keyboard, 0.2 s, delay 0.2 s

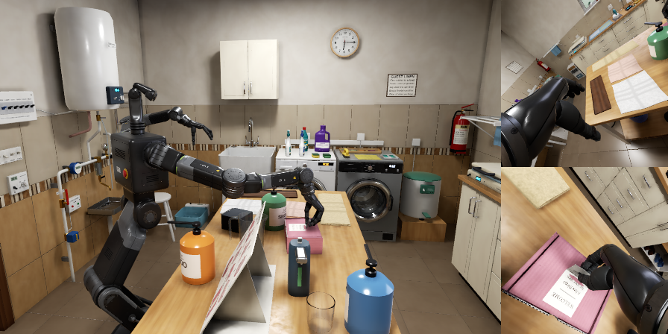R 251 579 1391, -34 94 -3, 94 34 3, 0, tips 15 43 124, 22 55 125, 4 53 125, -13 49 121, -28 51 109. L -291 303 1995, 26 97 1, -96 26 -6, 94, tips 15 8 124, 21 -101 125, 4 -101 126, -13 -101 122, -28 -101 104. Base. Camera 1537, 0 23 97, 100 1 0

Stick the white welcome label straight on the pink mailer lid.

R> a5 r1 s1 e2 l2 z3 thumb 0 -2 0 index 0 2 0 middle 0 2 0 ring 0 3 0 little 0 3 0
